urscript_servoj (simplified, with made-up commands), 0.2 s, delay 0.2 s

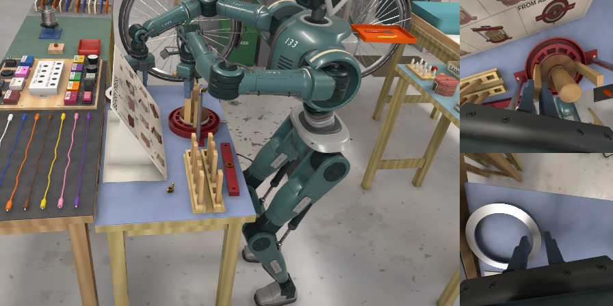R joints 93 42 -114 66 -79 71 -87, 564 -341 45, 0 0 -100, -95 -32 0, 28. L joints 93 7 -89 91 93 -92 53, 410 -48 161, 0 0 -100, -52 -86 0, 11. Torso joints 388. Base. Camera 598 1235 872, -22 -78 -59, -98 20 9
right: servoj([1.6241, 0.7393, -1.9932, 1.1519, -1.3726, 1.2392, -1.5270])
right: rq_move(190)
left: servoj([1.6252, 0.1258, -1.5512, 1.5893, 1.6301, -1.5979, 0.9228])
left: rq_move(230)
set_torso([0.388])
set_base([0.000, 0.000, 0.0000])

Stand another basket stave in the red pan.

right: servoj([1.6223, 0.7387, -1.9934, 1.1509, -1.3728, 1.2376, -1.5273])
left: servoj([1.5848, 0.1292, -1.5878, 1.5972, 1.5883, -1.5557, 0.9255])
left: rq_move(255)
set_torso([0.389])
